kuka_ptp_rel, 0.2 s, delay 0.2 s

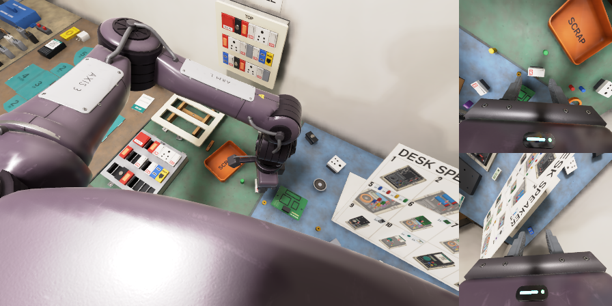R joints 133 65 -137 85 -85 17 162, 475 -476 304, 0 0 -100, 85 52 0, 42. L joints 80 12 -107 99 -72 -13 103, 366 -4 90, 0 0 -100, 96 29 0, 56. Torso joints 841. Base. Camera 117 16 712, 44 14 -89, 30 -95 0

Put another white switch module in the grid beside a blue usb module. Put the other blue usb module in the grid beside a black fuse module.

R: PTP_REL {A1 -5.68, A2 -2.06, A3 -0.01, A4 -5.27, A5 3.72, A6 -0.21, A7 3.11}
L: PTP_REL {A1 -1.14, A2 -0.02, A3 -0.90, A4 -1.35, A5 1.36, A6 -0.78, A7 -1.36}
